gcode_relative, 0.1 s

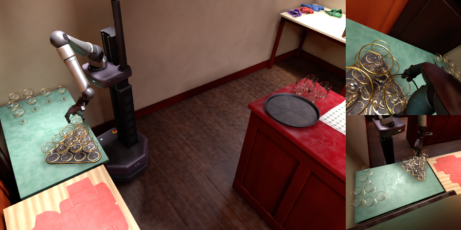R 392 199 239, 0 0 -100, 77 -64 0, 81, tips 16 -1 125, 23 95 126, 6 96 125, -10 42 56, -22 42 51. Base. Camera 893 1605 1483, -53 -53 -66, -71 70 0

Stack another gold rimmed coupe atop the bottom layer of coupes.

G91 G1 X0.8 Y0.9 Z-2.6 A0.0 B0.0 C0.0 S66.5
